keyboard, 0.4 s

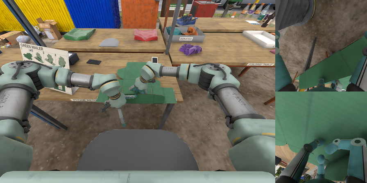R -7 561 476, -31 93 18, -18 13 -98, 10, tips 0 1 146, 16 10 108, -17 9 108. L -96 541 313, 11 99 6, -95 9 30, 142, tips 0 109 127, 93 -53 131, -98 -56 126. Base. Head 0 50. Camera 1379, 0 77 64, 100 0 0

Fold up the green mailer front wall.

R> z8 thumb 0 -1 0 L> a35 f19 s50 i1 e5 l8 middle -2 -1 -4
